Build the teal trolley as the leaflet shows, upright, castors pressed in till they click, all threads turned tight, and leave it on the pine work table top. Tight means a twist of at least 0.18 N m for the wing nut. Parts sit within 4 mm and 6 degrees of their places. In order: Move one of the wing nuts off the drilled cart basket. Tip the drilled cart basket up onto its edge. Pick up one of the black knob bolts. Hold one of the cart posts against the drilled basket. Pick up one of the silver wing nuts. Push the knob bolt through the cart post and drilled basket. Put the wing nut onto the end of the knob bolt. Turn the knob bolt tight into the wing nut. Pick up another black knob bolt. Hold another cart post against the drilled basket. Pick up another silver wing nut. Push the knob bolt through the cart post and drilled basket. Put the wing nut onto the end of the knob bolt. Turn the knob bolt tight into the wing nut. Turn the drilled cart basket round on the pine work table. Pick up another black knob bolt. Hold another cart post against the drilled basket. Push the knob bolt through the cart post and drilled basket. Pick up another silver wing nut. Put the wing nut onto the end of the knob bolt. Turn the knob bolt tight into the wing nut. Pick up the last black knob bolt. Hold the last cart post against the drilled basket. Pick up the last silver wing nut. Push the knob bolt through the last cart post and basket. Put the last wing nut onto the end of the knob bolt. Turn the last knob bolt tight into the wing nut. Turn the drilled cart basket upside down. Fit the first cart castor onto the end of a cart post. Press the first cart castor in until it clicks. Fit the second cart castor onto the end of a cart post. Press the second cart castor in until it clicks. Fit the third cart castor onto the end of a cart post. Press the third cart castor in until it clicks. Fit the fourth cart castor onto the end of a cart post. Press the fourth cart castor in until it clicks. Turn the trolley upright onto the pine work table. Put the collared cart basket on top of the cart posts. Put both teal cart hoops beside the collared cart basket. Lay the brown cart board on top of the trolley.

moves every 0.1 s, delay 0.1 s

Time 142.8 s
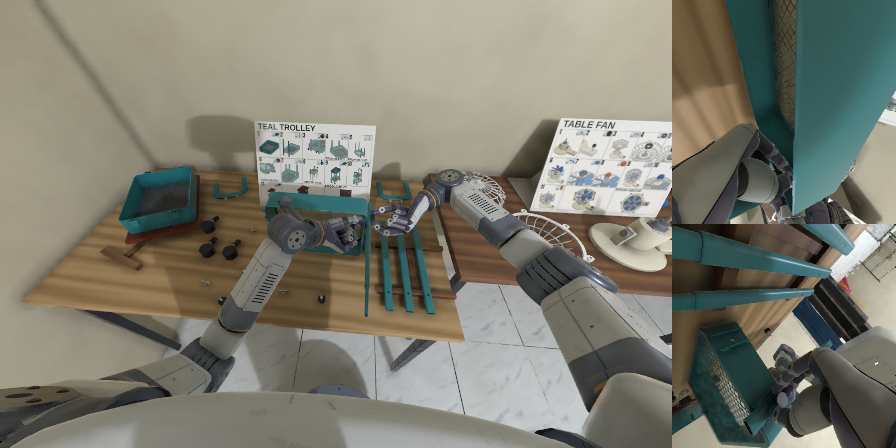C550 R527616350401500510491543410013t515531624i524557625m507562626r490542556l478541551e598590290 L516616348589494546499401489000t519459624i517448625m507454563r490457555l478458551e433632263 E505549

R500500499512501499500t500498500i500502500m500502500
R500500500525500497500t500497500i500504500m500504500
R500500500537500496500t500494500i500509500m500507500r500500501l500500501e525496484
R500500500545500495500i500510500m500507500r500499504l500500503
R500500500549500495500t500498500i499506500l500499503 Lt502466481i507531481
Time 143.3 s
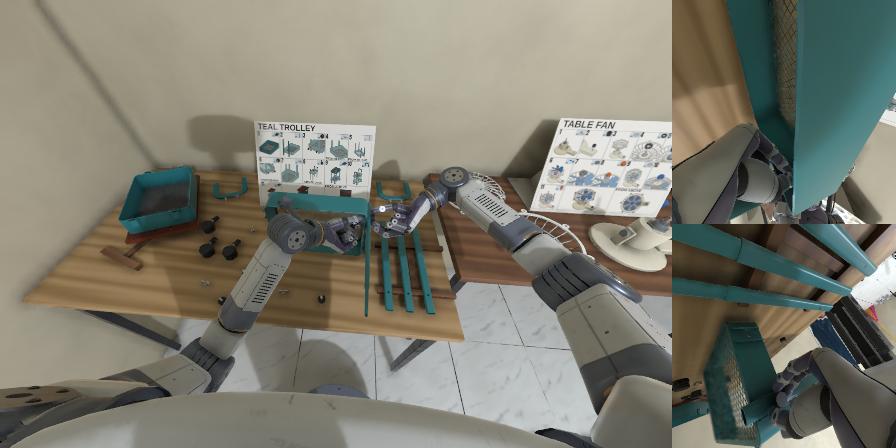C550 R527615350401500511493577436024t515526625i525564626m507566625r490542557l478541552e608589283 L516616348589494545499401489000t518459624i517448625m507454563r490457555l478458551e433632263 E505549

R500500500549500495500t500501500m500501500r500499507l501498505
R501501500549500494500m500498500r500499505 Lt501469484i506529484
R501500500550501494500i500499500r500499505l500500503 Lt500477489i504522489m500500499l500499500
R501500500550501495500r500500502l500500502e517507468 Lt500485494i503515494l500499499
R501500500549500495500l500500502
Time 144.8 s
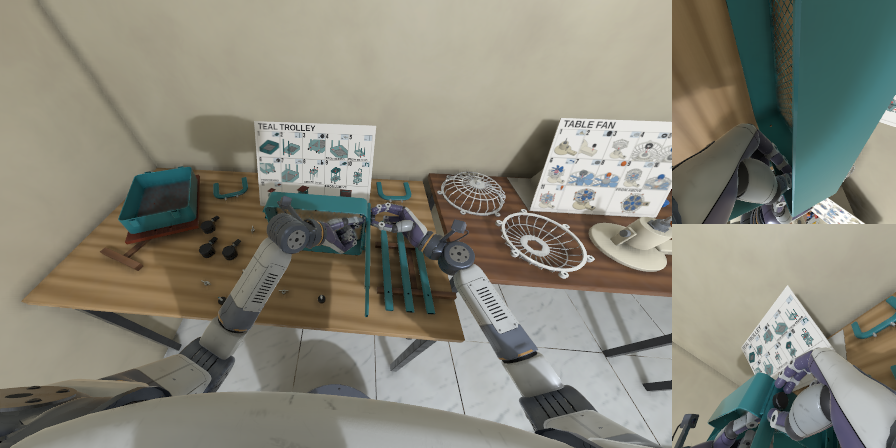C550 R527615350401500511511493599026t516526625i524567625m507568625r490540566l478539559e591628242 L516617348589494546499401489000t514458624i517447625m507455563r490457555l478458550e432632263 E505549

R500501500522500498500
hold
R500499500502500500500t500499500
hold
hold
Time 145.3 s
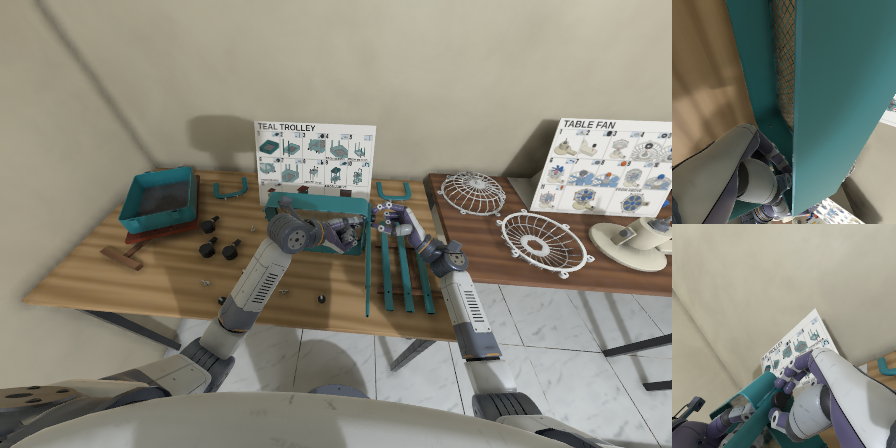C550 R527615350401500511510462592026t515526624i524567625m507568625r490540566l478539559e576633242 L516616348589494546499401489000t513458624i517448625m507455563r490457555l478458550e433632263 E505549

Rt500501500i500497500m500497500
Rt500504500i500495500m500495500
Ri500494500m500495500
Ri500494500m500495500 Lt511467482i507531481
Rt500503500i500494500m500495500
Rt500499501i500494500m500499500
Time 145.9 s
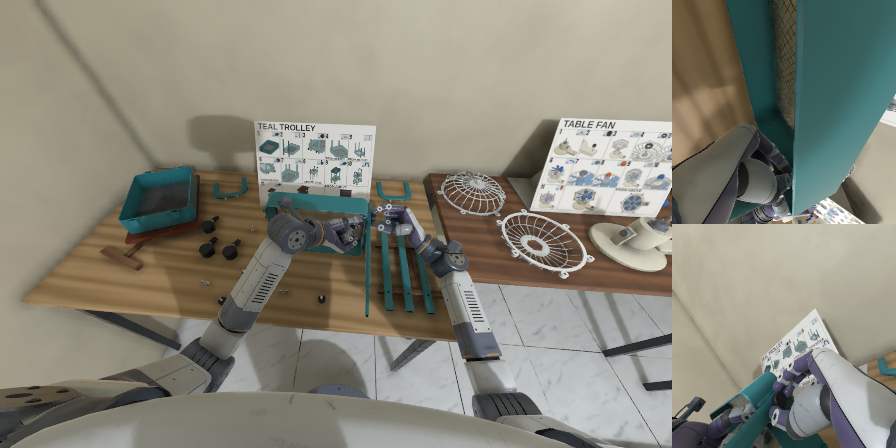C550 R527615350401500511510463592017t515529624i524560626m507562626r490540566l478539559e576633242 L516616348589494546499401489000t514458624i517448625m507455563r490457555l478458550e433632263 E505549

Rt500502500i500498499m500499499
Rt501507498i499498498m499497498r500500499l501500499
Rt501511497i499497498m499496498r500500497l501500497
Rt501508498i499497499
Rt501508498i499495499m500496499r500500497l501500497
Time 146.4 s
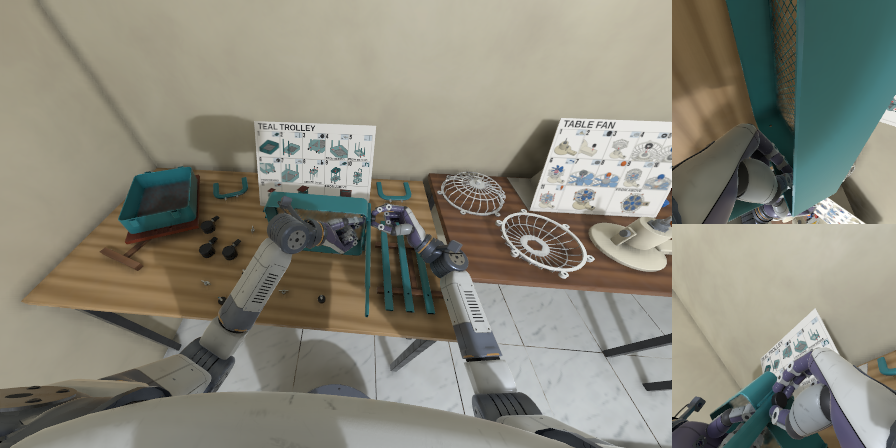C550 R527615350401500511510463592015t515530624i524559625m506561625r490540564l479539557e576633242 L516617348589494546499401489000t514458624i517448625m507455563r490457555l478458550e433632263 E505549

Rr500500497l500500498
Rt500508498l500500498
R500500500491500501500r500500497l500500498
R500500500479500503500
R500500500472500503500i499496499r500501497l500501498e549483499 Lt511468482i507530482
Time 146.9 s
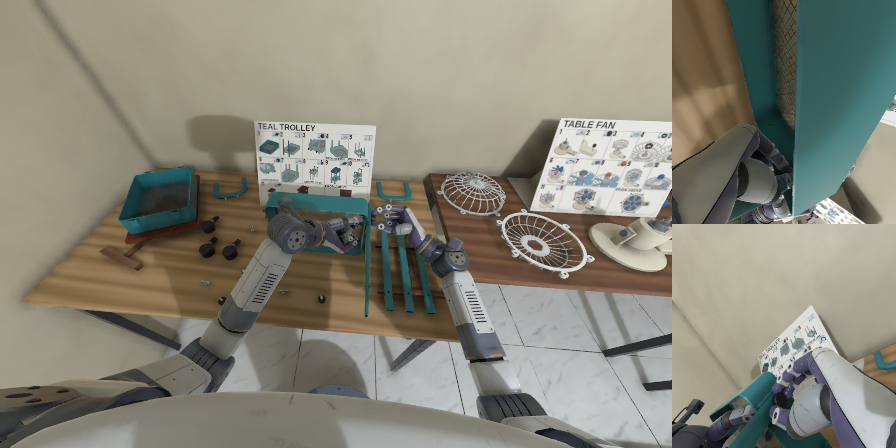C550 R527615350401500511510472595015t514530624i524558626m506561625r490540560l479539554e578633242 L516616348589494546499401489000t514458624i517448625m507455563r490457555l478458550e433632263 E505549

R499499500470500503500e569467509 Lt510475488i505524488m500499499
R499500500470500503500e577450521 Lt508482493i503516493
R499501499470500503500t502509498m500495498r499501499l500501499e569440529 Lt506484494i502514494
R499502499469500503500i499496498e554437532 Lt505481492i503517492
R499502499470499504500t503510497i499495498r499501499l500501499e535446529 Lt505476489i504520490m500500501
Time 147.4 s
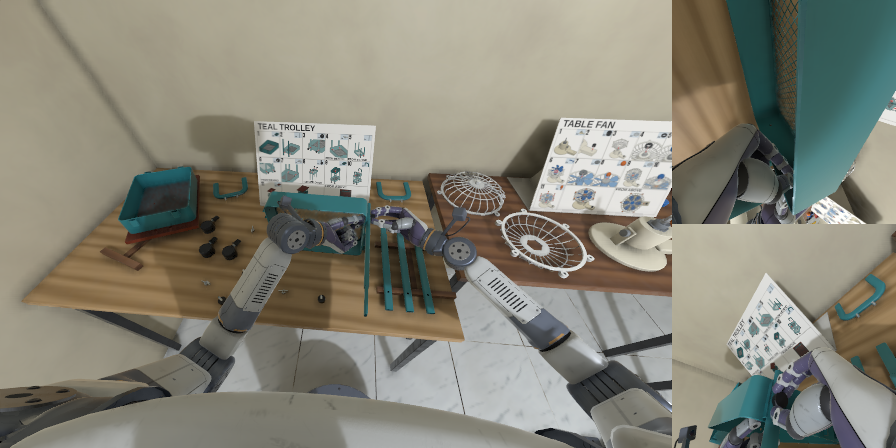C550 R527615350401500511511526596014t514530624i524558626m506561625r490541557l478541552e612613249 L516616348589494546499401489000t518460625i517448625m507454562r490457555l478458550e432632263 E505549

R500501499468500504500t503511497r500501499 Lt505472487i505523488
R500501500461500504500m500494498 Lt505470485i504527485
R500501500454499505500r500501499 Lt505466482i506529483
R500500500450499505500 Lt506465481i507530482
R500500500450499505500
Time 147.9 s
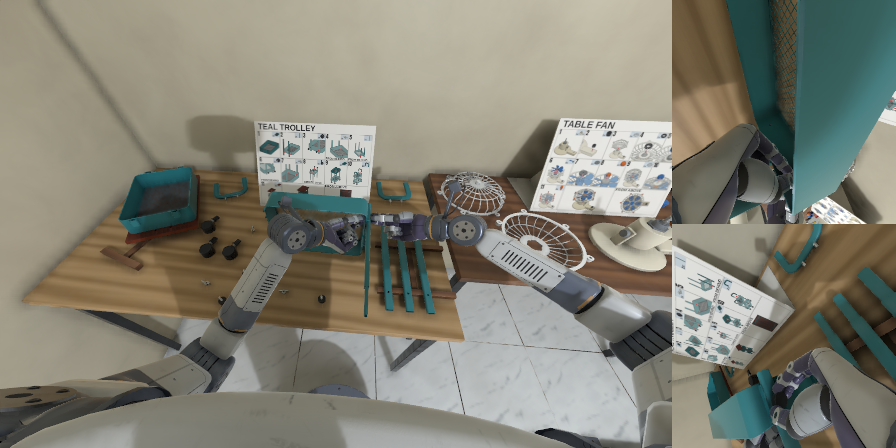C550 R527616350401500511506584554014t514530624i524558625m507561625r490543556l478542551e622592262 L516616348589494546499401489000t518460624i517448625m507454563r490457555l478458550e433632263 E505549

R500500500451500505500
R500499500450500506500
R500499500451499506500
R500500501450499506500
R500500501451499506500 Lt505465481
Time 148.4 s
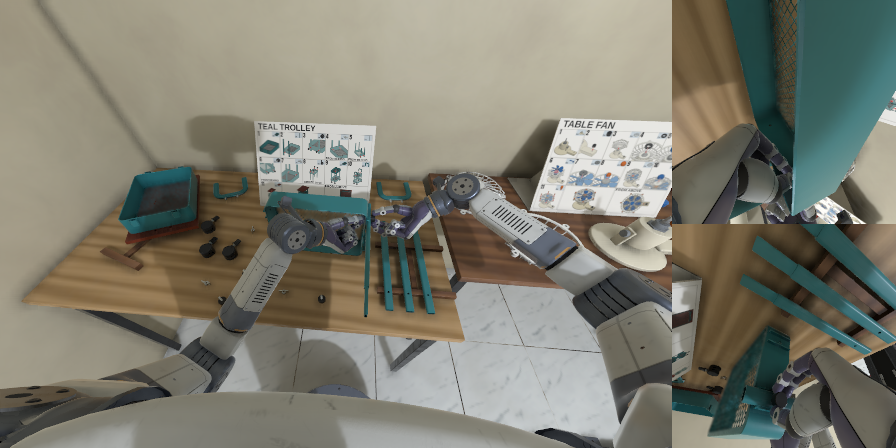C550 R527616350401500511496593464014t514530624i524558625m507561625r490543556l478542551e614588277 L516616348589494546499401489000t518460624i517448625m507454563r490457555l478458550e433632263 E505549

R500499500452499506500
R500500500459499505500
R500500501469500504500
R500500500483500502500e489499508
R500500500 Lt504465481
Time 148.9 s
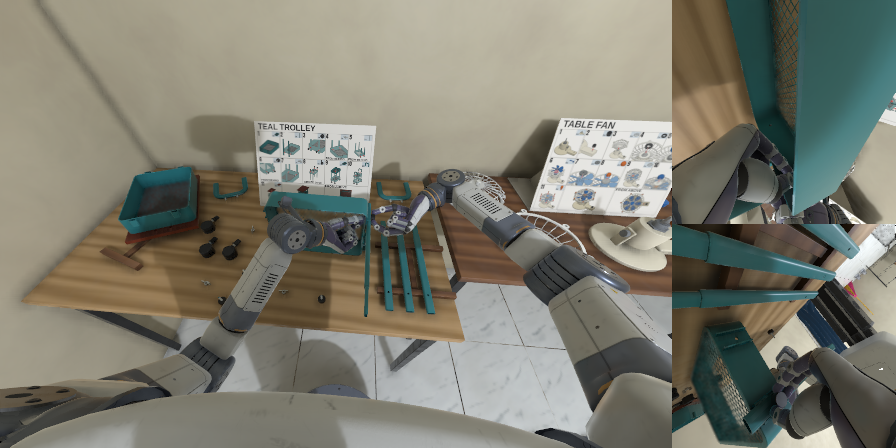C550 R527616350401500511490543410014t514530624i524558625m507561626r490543556l478542551e599589290 L516616348589494546499401489000t518459624i517448625m507454563r490457555l478458550e433632263 E505549

hold
hold
Rt501506499i499497499m500497499
R501500500502501500500t499500500i500499500m500499500
R501500500512501499500t500498500i500502500m500502500
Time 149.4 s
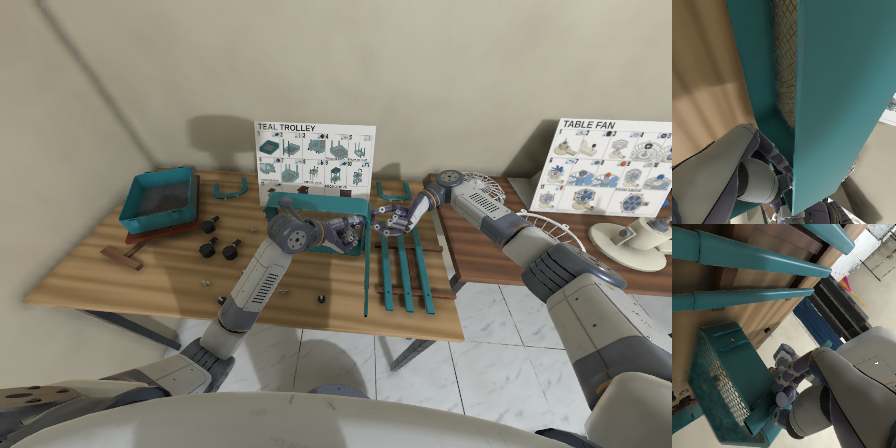C550 R527616350401500511490543410015t514530624i524559625m507561626r490543556l478542551e599588291 L516616348589494545499401489000t518459624i517448625m507454563r490457555l478458550e433632263 E505549

R500500500525500497500t500496500i500504500m500504500
R500500500537500496500t501495500i500509500m500507500r500499502l500499501
R500500500545500495500t501497500i500509500m500507500r500497503l500499503 Lt503472486i505525487
R500500500548500494500t501500500i500505500m500505500r500498506 Lt501480491i503517492m500500499
R500500500549500494500i500501500m500501500r500499504l501499506e527499472 Lt501484494i503514494
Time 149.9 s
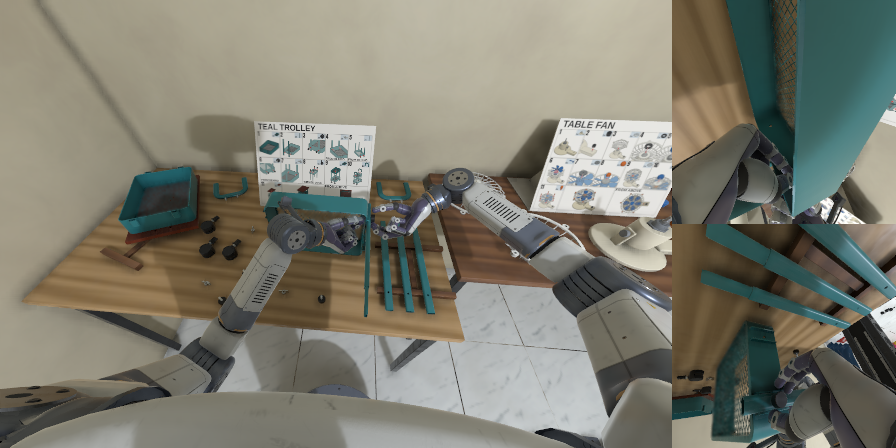C550 R527615350401500511494587452029t515525624i524568626m507569626r490540558l478541553e609588283 L516617348589494545499401489000t517459624i517447625m507454563r490457555l478458550e432632263 E505549

R501500500549500494500i500499500m500499500
R501500499548501494500m500498500r500500502l500500503 Li501516493
R500500500549501495500r500500502l500500502
R500501500549500495500r500500502
R501501500549500495500r500500502e508512474 Lt503486495i496517492m500501501
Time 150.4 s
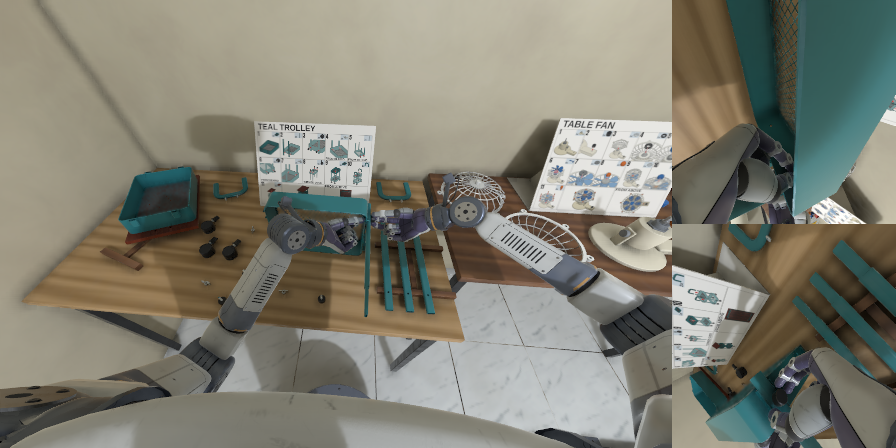C550 R527615350401500511504591541027t515526624i524568626m507567626r490540563l478540559e620590267 L516617348589494545499401489000t516457624i524448625m507454562r490457555l478458550e432632263 E505549

R500501499548501495500r500500502l501499501
R500501499540501496500r500500502 Lt505487495
R499501500533500497500e487532479 Lt507485494i500516493
R499501501530500497500e471550473
R499501501529501497500e454562468 Li503514494
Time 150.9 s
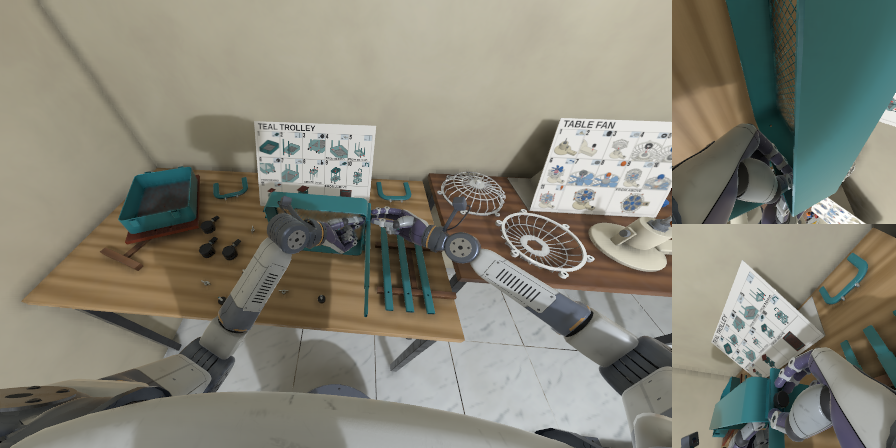C550 R527615350401500510510531595026t515526624i524567625m507567626r490540566l479539560e616607252 L516617348589494545499401489000t515459624i516447625m507455563r490457555l478458550e432632263 E505549

R499502500530501497500e437565467
R500502500530500497500e424558473
R500502500530500497500
R500502499530500497500 Li502516493
R500501499523501498500
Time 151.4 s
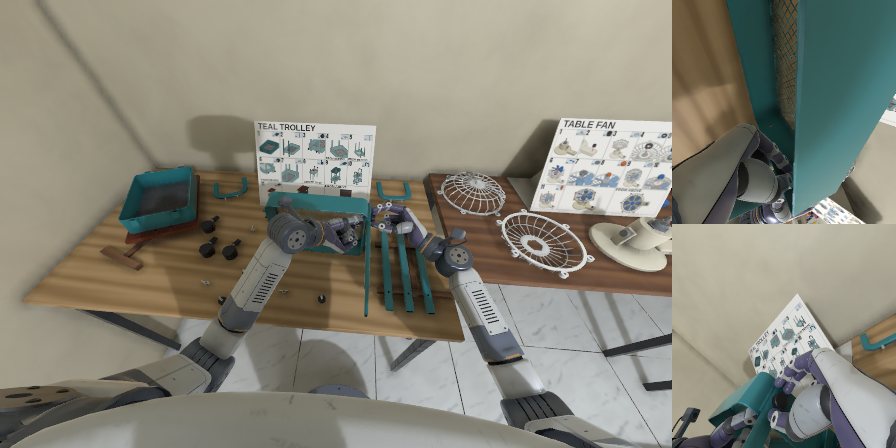C550 R528615350401501511510475596026t515526624i524567626m507567626r490540566l479539560e583632241 L516616348589494546499401489000t516459624i519447625m507455563r490457555l478458550e433632263 E505549

R500501500511501499500
R499500501503500500500 Lt505485494i499517492
hold
R500500500
Lt506484494i502515494
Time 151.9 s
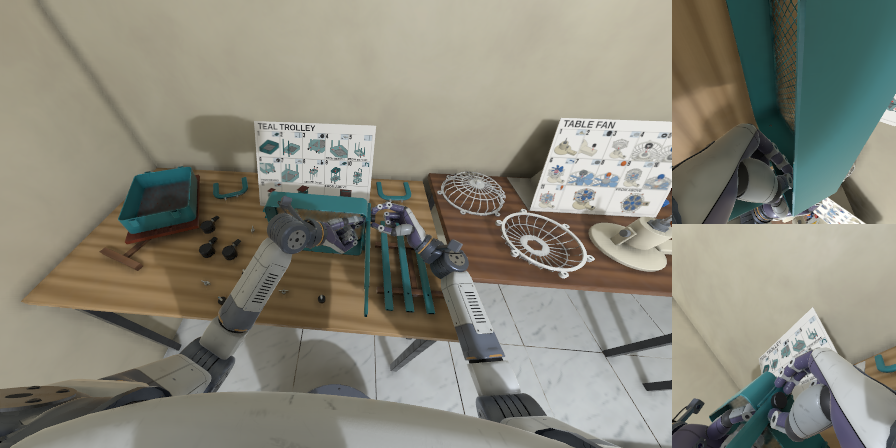C550 R527615350401500511511465593026t515526624i524567626m507567626r490540566l479539560e578633242 L516616348589494546499401489000t516459624i517447625m507455563r490457555l478458550e433632263 E505549

hold
hold
Rt500505500i500494500m500494500
hold
Rt500505500i500494500m500494500
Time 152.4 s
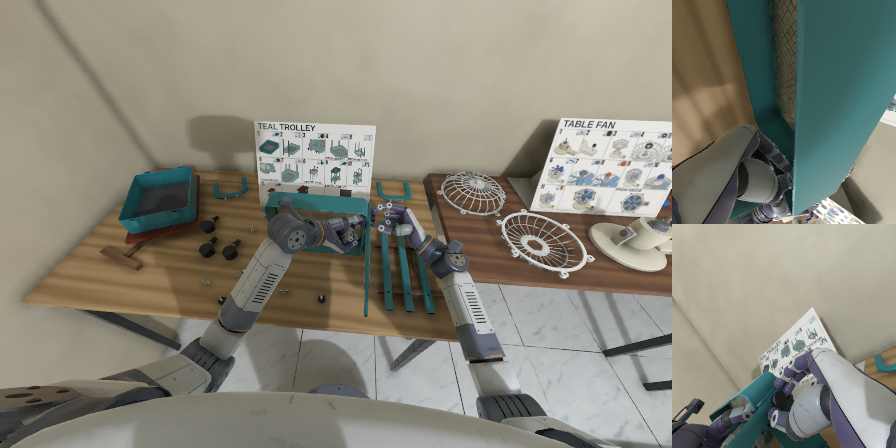C550 R527615350401500511511465593021t515528624i524565626m507564626r490540566l479539560e578633241 L516616348589494546499401489000t517459624i517446625m507455563r490457555l478458550e433632263 E505549

Rt500504500i500494500m500494500
Rt500499500i500494500m500499500
Rt500503499i499498499m500497498
Rt501509497i499498498m499496497r500500499l500500498
Rt501511497r500500497
